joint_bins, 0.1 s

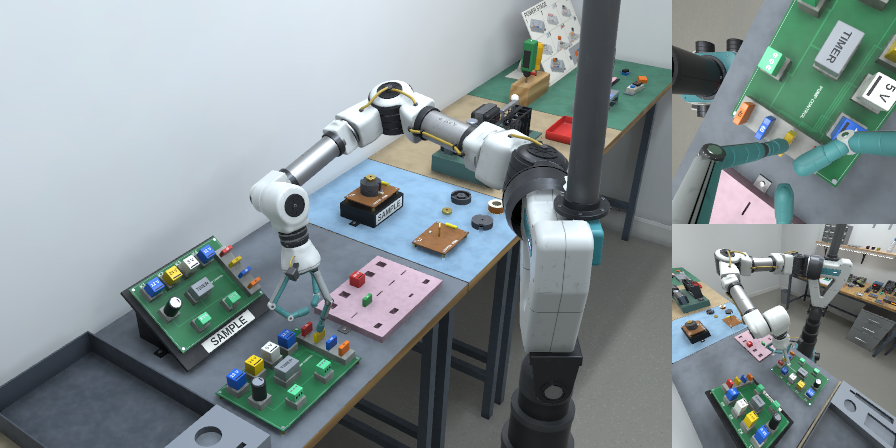R joints 101 47 -114 97 -72 75 -106, 459 -148 68, -22 14 -97, 84 -48 -26, 9, tips 0 -1 199, 14 8 146, -13 8 146. Torso joints 329. Base. Camera 267 1154 1118, 10 -85 -52, -99 -10 -2

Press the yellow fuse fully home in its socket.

126 128 128 127 127 126 127 12 128 128 128 128 128 128 128 128 128 128 128 128 128
